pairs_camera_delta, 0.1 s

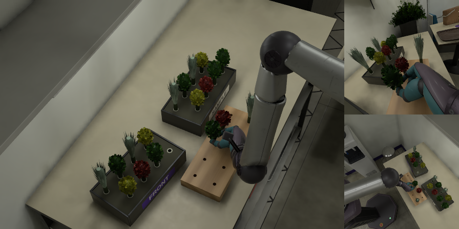R 137 73 1450, -63 6 77, 54 -68 50, 2, tips 15 33 124, 16 56 126, 7 44 65, -10 41 58, -21 39 54. Base. Camera 1257, -6 -62 -78

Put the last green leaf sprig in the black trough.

position x=-3 y=-17 z=-23 rotation rx=-0.1 ry=-0.6 rz=-0.8 grip=-2 thumb thumb_x=+1 thumb_y=+7 thumb_z=-2 index index_x=+1 index_y=-10 index_z=-3 middle middle_x=+0 middle_y=+0 middle_z=+0 ring ring_x=+0 ring_y=+0 ring_z=+0 little little_x=+1 little_y=+0 little_z=+0 | base forward=+0 left=+0 turn_left=+0.0
